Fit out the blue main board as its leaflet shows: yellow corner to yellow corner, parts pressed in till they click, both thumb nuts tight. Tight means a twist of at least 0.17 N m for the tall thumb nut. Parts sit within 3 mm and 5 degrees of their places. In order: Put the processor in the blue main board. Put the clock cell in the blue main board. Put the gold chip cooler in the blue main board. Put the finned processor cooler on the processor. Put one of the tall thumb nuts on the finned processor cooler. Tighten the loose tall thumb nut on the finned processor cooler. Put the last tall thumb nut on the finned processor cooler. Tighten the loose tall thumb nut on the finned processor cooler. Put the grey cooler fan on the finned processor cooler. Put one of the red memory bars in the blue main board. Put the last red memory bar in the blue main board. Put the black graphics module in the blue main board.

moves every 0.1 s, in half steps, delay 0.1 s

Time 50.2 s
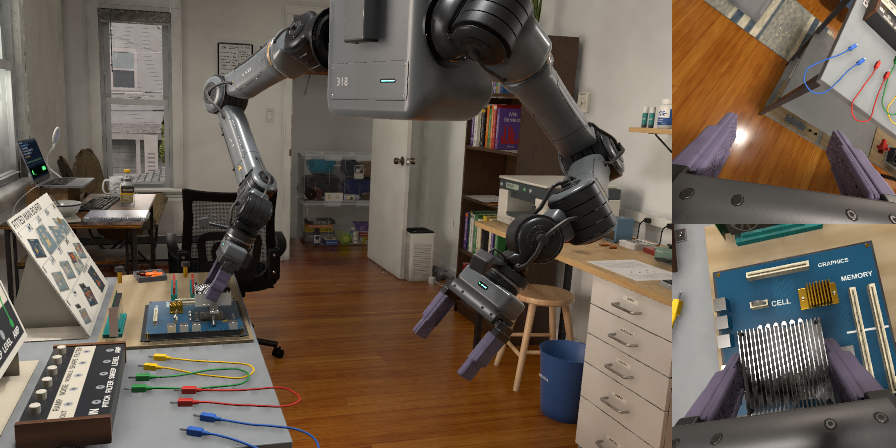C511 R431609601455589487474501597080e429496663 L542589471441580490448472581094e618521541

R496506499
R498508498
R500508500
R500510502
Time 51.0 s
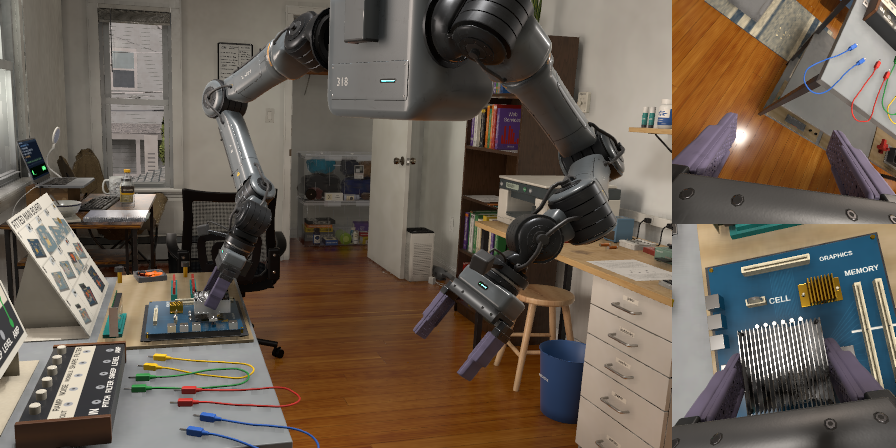C511 R430613601455589489475500597080e429499662 L542589471441580490448472581094e618521541

R500512500
hold
hold
R498502500500500500510
hold
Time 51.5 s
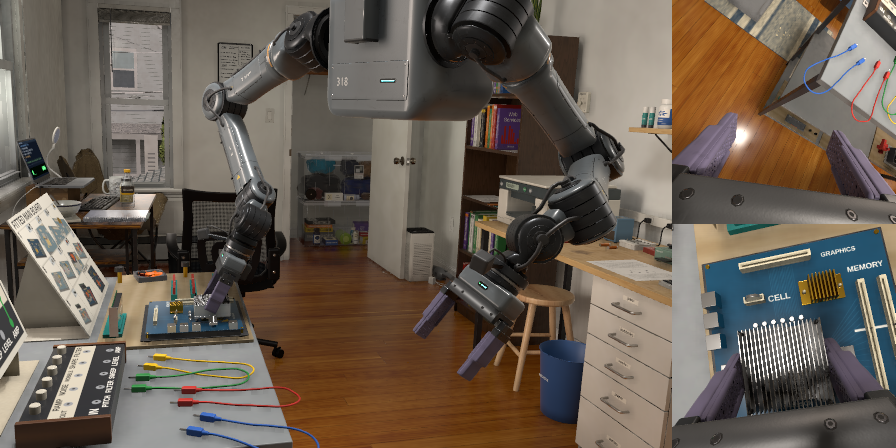C511 R430615601455589489475500597080e429500661 L542589471441580490448472581094e618521541

hold
hold
R500500500
hold
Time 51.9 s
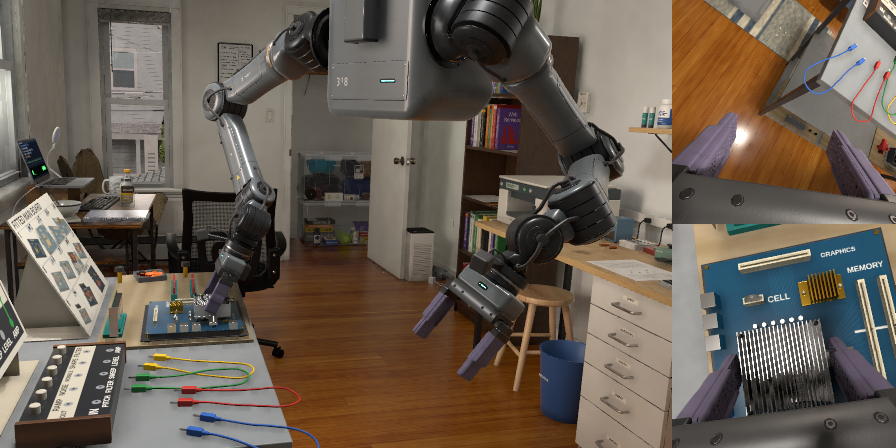C511 R430615601455589489475500597090e429500661 L542589471441580490448472581094e618521541

hold
hold
R500478500
R497454504
R481448521502504500500
